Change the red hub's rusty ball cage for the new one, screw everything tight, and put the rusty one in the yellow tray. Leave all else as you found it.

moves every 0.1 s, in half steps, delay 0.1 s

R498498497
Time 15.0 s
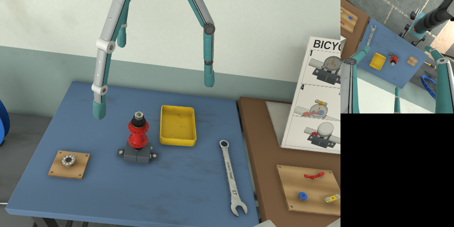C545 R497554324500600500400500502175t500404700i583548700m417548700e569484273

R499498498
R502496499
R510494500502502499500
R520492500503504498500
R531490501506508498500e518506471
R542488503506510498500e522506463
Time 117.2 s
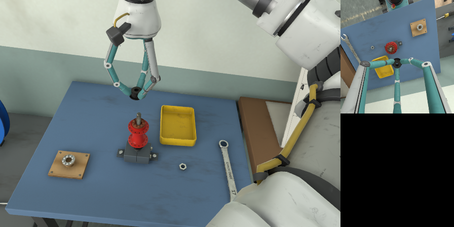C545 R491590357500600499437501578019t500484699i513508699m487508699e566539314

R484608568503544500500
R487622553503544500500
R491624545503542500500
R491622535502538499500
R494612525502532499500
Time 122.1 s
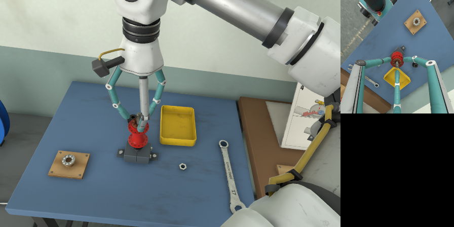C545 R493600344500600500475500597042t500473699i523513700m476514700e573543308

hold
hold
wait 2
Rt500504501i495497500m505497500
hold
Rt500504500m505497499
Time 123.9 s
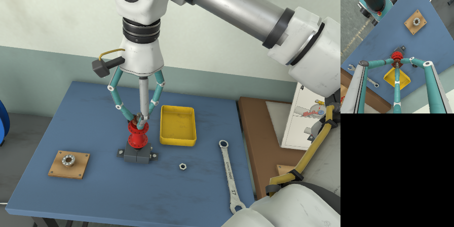C545 R494599343500600500475500597025t500481699i516509699m483510699e573543308

R496464498t500509497i488494496m513493496
R497466500
R500466500
R502466503
R514470515
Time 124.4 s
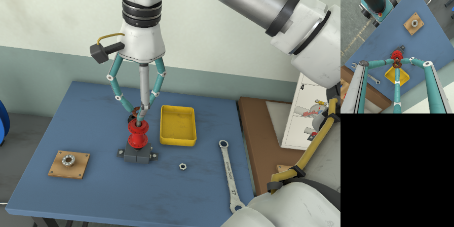C545 R494592344500600500476500597024t500482698i515509699m484510699e572541309

R533480533500504500500
R554496554500510500500
R575516574500516500500
R582538581502520499500
R581560582502522499500
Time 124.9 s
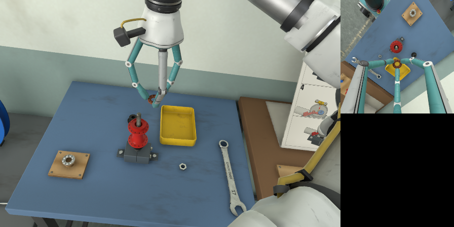C545 R503591353499600499481500598024t500482698i515509699m484510699e574540307

R575580574502522499500
R567596567502524499500e515532483
R556602556502520499500
R541604539502516499500
R524592522502510499500
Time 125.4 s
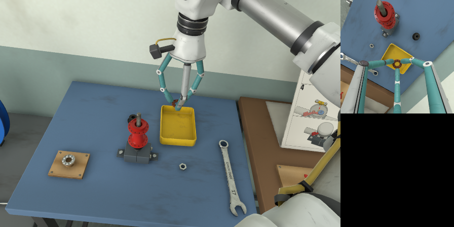C545 R518609368500600499497501600024t500482698i515509699m484510699e577546303

R511570511502506499500t500508498i488493496m513491496
R502542503
hold
hold
hold
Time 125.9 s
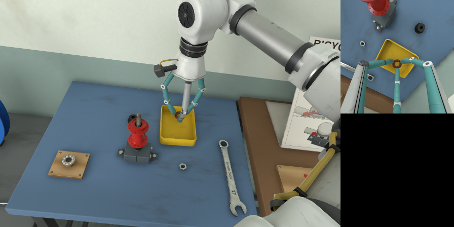C545 R520621370500600500500500600024t500481699i515509699m483509699e578552303

R498498497
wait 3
R497506500
R497516500
R499534498
R499546498
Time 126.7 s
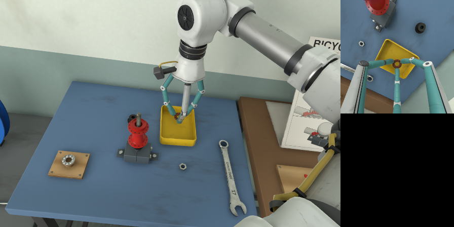C545 R520623370500600500500500600024t500481699i515509699m483509699e578552303

R498546497m513493495
R499536498
R499524498
R499514498
R498506497
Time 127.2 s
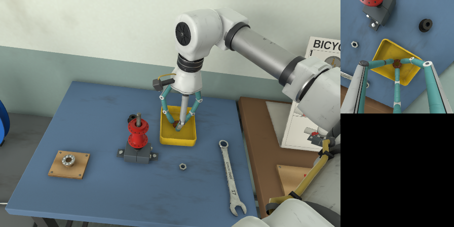C545 R520631370500600500500500600024t500481699i515509699m484510699e578555302

hold
hold
R499498498
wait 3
Rt500506498i491495497m510494496
Rt500502499i497498499m503498499
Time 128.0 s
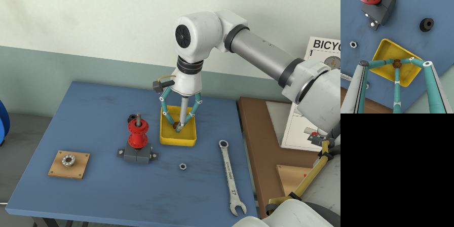C545 R520632370500600500500500600024t500481699i515509699m484510699e578556302

Rt500499500i501500500m499500500
Rt500499500i501501500m499501500
Rt500498500i502501500m499501500
Rt500498500i502501500m498501500
Rt500495500i505503500m495503500
Rt500495500i505503500
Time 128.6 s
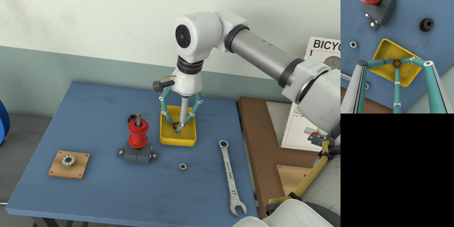C545 R520632370500600500500500600029t500479699i518510699m482511699e578556302

hold
Rt500498501i502501500
R497496500
R497490500
R496478498
R498458497
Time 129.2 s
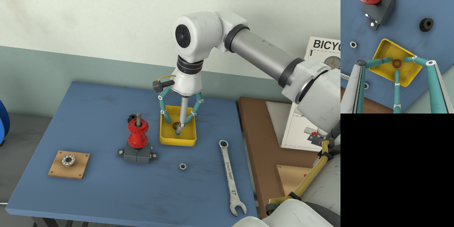C545 R520632370500600500500500600041t500473700i523513699m477514699e578556302

R498436497
R491410495
R480390487
R460378478
R444378467e486452518
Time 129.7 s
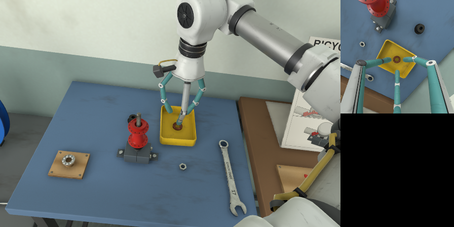C545 R519618370500600500500500600041t500473700i523513699m477514699e578551303

R432382461
R425388459
R413402453
R403418446e463460534
R391444437e458454535
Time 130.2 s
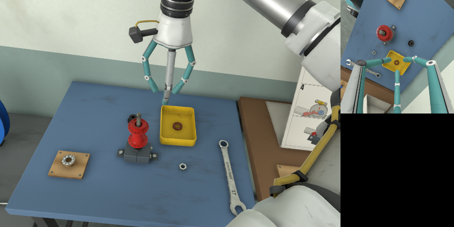C545 R508597364500600500500500600041t500473700i523513699m477514699e573542308

R383466434e452454537
R379490432
R378504433
R382524435
R387542435
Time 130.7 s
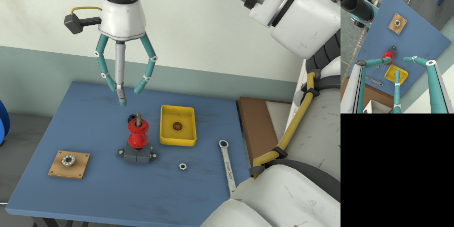C545 R483588350501600500500500600041t500473700i523513699m477514699e562534317

R395564439
R403580443
R411592450e442538537
R419600454
R438602465
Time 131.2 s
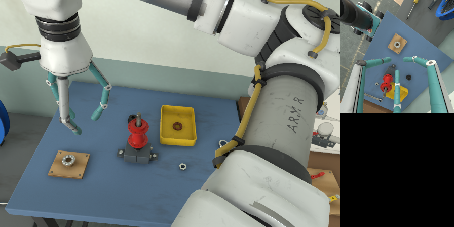C545 R462601338501600500500500600041t500473700i523513699m477514699e548539326

R456598473
R475580484
R488556491
R495532496
hold
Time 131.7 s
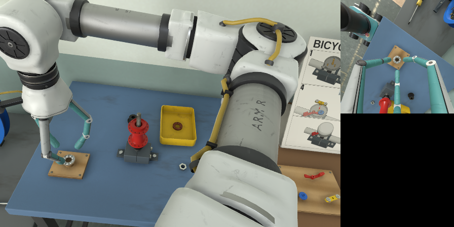C545 R453620333500600500500500600041t500473700i523513699m477514699e541548330

hold
hold
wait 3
R498506497
R499516498
R500526497
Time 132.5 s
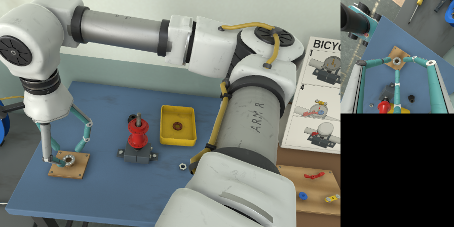C545 R453622333500600500500500600041t500473700i523513699m477514699e541549330

R502528499
R500524497
R499518498
hold
hold
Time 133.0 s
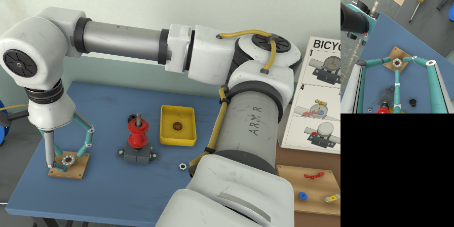C545 R453627333500600500500500600041t500473700i523513699m477514699e541552330

hold
hold
Rt500505500i496498500m504498500
hold
Rt500505500m504498500
Rt500505500i496498500m504497500
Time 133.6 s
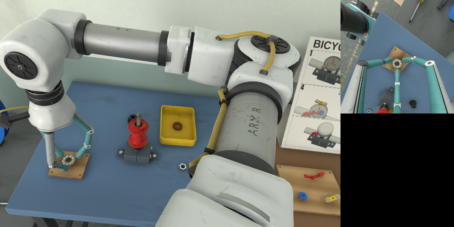C545 R453628333500600500500500600033t500477700i520511699m480512699e541552330

Rt500505500
Rt500505500i496498500m504498500
Rt500501500i500499500m501499500
Rt500505498i494496498m506496498
Rt500509497i489493496m511493496
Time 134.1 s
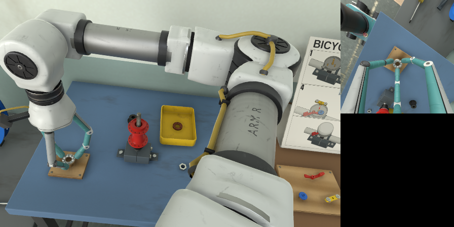C545 R453628333500600500500500600027t500481700i518510700m482510700e541552330

Rt500512496i486492495m514491495
R499496498m514492495
R499488498
R499478498t500510497
R498466497
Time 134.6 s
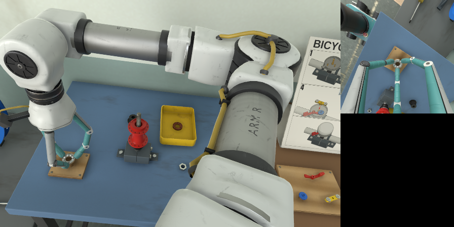C545 R453627333500600500500500600025t500483699i517510699m484510699e541552330

R502448499
R511424501
R530406507
R553396513
R571396516e569446462
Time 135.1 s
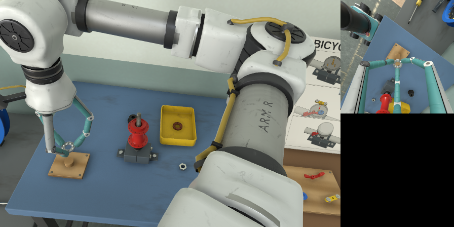C545 R456614334500600500500500600025t500483699i517510699m484510699e543546329

R582396518
R589402520
R598412523
R605430525
R608450525
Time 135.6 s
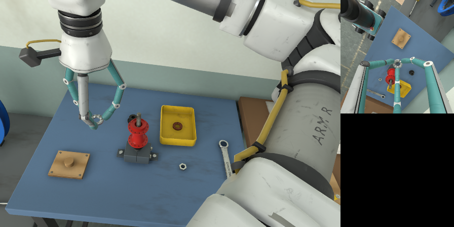C545 R474594339500600500500500600025t500483699i517510699m484510699e558536320

R598468523
R580484519
R557500514
R533512507
R517514502
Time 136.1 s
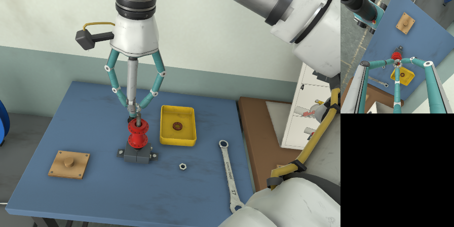C545 R492590343499600500500500600025t500483699i517510699m484510699e571536310

hold
hold
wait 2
R498500497
R498502497
R498506497
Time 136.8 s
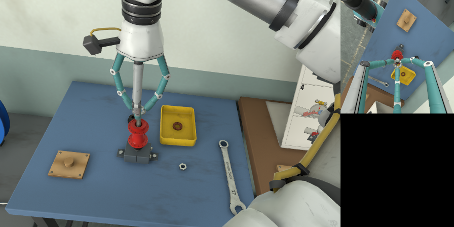C545 R493592343500600500500500600025t500483699i517510699m484510699e572537308

R498508497t500509497i486492495m514493495
R498512497
R498512497e505500494
R499514498e505500494
R499512498e507502492
